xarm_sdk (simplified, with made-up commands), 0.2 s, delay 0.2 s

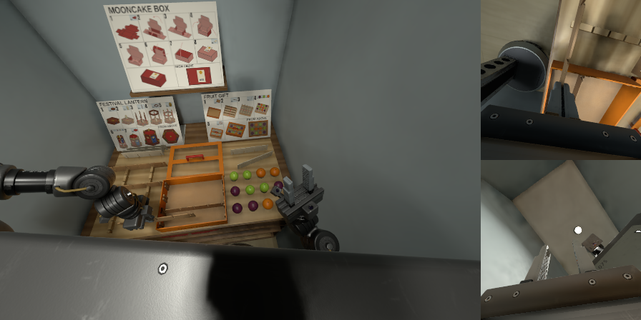R 285 -109 528, 18 30 94, -56 82 -15, 40. L 266 378 153, 1 -4 -100, 98 18 0, 2. Base. Camera 120 4 829, 56 3 -83, 5 -100 0
right.set_servo_cartesian([285.4, -108.6, 528.1, -9.1, 18.0, 31.5])
right.set_gripper_position(311)
left.set_servo_cartesian([265.5, 378.3, 153.1, 180.0, 2.1, 100.3])
left.set_gripper_position(15)
base.move(0.0, 0.0, 0.0)

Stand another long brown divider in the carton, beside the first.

right.set_servo_cartesian([285.9, -108.7, 527.9, -9.2, 18.0, 31.5])
left.set_servo_cartesian([278.4, 270.1, 149.5, 180.1, 3.2, 100.3])
left.set_gripper_position(0)
